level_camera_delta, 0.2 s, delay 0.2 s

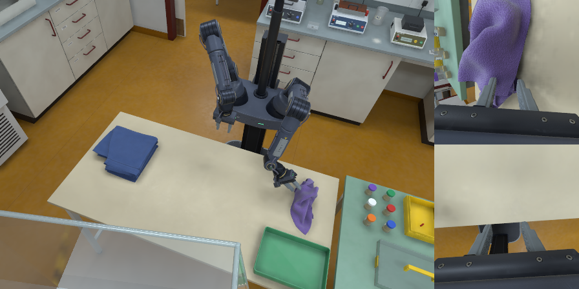R 88 1176 1072, -1 100 0, -94 -1 33, 50. L 477 1365 835, 69 67 -26, -63 74 23, 35. Base. Camera 1410, 4 77 63, 100 -5 0

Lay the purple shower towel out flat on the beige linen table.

R500500500 L511511495500500500500 B500500500
